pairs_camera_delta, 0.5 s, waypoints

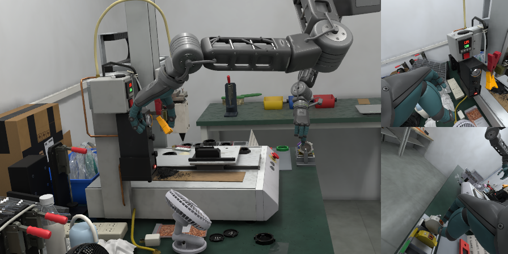R 462 62 1863, -3 98 19, -18 18 -97, 2, tips 17 34 124, 16 58 126, 7 44 67, -10 42 59. L -87 -9 1161, 12 83 54, 99 -3 -17, 60, tips 15 -9 125, 21 -84 125, 5 -84 125, -13 -85 122. Base. Camera 629, -7 -97 -24

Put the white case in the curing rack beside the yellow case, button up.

R: position x=+1 y=+13 z=-1 rotation rx=-0.3 ry=+0.0 rz=+0.0 grip=-2 thumb thumb_x=+1 thumb_y=+5 thumb_z=-1 index index_x=+1 index_y=-4 index_z=-2 middle middle_x=+0 middle_y=+0 middle_z=+0 ring ring_x=+0 ring_y=+0 ring_z=+0 | L: position x=+0 y=+0 z=+0 grip=+1 thumb thumb_x=+0 thumb_y=+0 thumb_z=+0 index index_x=+0 index_y=+0 index_z=+0 middle middle_x=+0 middle_y=+0 middle_z=+0 ring ring_x=+0 ring_y=+0 ring_z=+0 | base forward=+0 left=+1 turn_left=+0.0
